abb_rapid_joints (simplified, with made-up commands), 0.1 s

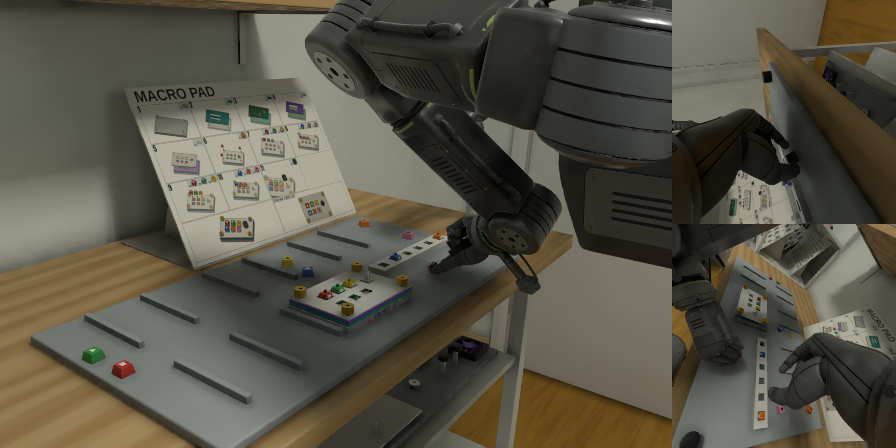R joints 109 81 -110 133 97 -51 -10, 390 -212 154, -1 0 -100, 51 86 0, 12, tips 13 22 104, 13 57 106, 5 36 62, -9 34 55, -18 33 50. L joints 98 -16 -133 121 13 -81 70, 357 -125 28, 77 12 -63, -16 99 -1, 13, tips 12 -22 105, 12 -58 106, 5 -36 62, -8 -35 55, -19 -34 48. Torso joints 670. Base. Camera -41 673 361, 58 -76 -30, -79 -61 3
T_ROB_R: MoveAbsJ [109.2,80.7,-109.9,132.8,97.5,-50.8,-9.8], v10, fine, tool0;
T_ROB_R: g_MoveTo 12.2;
T_ROB_R: Set_thumb [12.6,21.9,104.4];
T_ROB_R: Set_index [12.7,57.1,105.5];
T_ROB_R: Set_middle [5.1,36.3,62.2];
T_ROB_R: Set_ring [-8.5,34.2,55.2];
T_ROB_R: Set_little [-17.7,32.9,50.0];
T_ROB_L: MoveAbsJ [98.0,-15.9,-132.7,121.1,13.2,-81.3,69.9], v10, fine, tool0;
T_ROB_L: g_MoveTo 12.8;
T_ROB_L: Set_thumb [12.1,-21.6,104.8];
T_ROB_L: Set_index [12.5,-57.8,105.8];
T_ROB_L: Set_middle [5.2,-36.2,62.0];
T_ROB_L: Set_ring [-8.5,-34.6,54.8];
T_ROB_L: Set_little [-18.6,-34.0,48.1];
Set_torso [669.8];
Set_base [0.0,0.0,0.0];

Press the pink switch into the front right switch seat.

T_ROB_R: g_MoveTo 12.3;
T_ROB_R: Set_thumb [12.7,22.4,104.4];
T_ROB_R: Set_index [12.1,57.0,105.5];
T_ROB_R: Set_middle [5.0,36.4,62.4];
T_ROB_R: Set_ring [-8.6,34.2,54.9];
T_ROB_R: Set_little [-17.4,32.9,50.1];
T_ROB_L: MoveAbsJ [100.7,-14.4,-129.8,123.5,15.3,-81.2,68.6], v150, fine, tool0;
T_ROB_L: Set_thumb [12.2,-21.4,104.8];
T_ROB_L: Set_index [12.5,-58.3,105.8];
T_ROB_L: Set_middle [5.2,-36.3,62.2];
T_ROB_L: Set_ring [-8.5,-34.1,55.2];
T_ROB_L: Set_little [-18.4,-34.0,48.5];
